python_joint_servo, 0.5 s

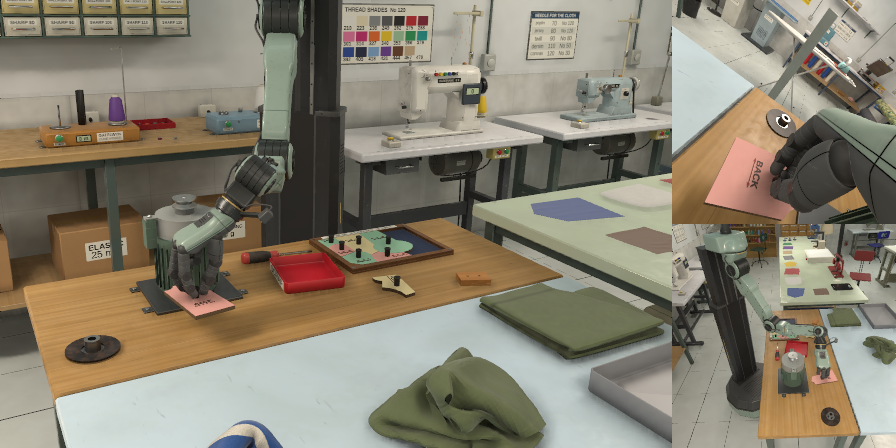R joints -12 27 78 -36 -84 59, 731 26 91, 5 -5 -100, 64 -76 7, 5, tips 19 44 149, 31 67 150, 8 69 150, -13 50 72. Torso joints 691. Base. Camera 1929 602 679, -92 -22 -32, -24 97 2
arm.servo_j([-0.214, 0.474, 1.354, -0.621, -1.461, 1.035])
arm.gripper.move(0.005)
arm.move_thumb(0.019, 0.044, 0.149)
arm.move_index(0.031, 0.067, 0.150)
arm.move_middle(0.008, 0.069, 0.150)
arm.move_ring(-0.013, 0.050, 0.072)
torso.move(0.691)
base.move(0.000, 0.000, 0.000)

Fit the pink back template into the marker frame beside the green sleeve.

arm.servo_j([-0.301, 0.162, 1.815, -0.418, -1.387, 0.606])
arm.gripper.move(0.000)
arm.move_thumb(0.019, 0.049, 0.148)
arm.move_index(0.030, 0.064, 0.149)
arm.move_middle(0.009, 0.068, 0.149)
